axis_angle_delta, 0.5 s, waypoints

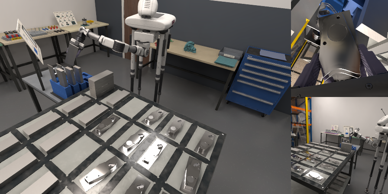R 665 -503 275, 66 -18 -73, -28 84 -46, 68. Base. Camera 1751 502 820, -78 -23 -58, -32 94 6

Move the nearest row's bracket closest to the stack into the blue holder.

position: -0.9 -5.2 -9.1; rotation: 0.66 -0.24 -0.71 34.4; gripper: 5.8
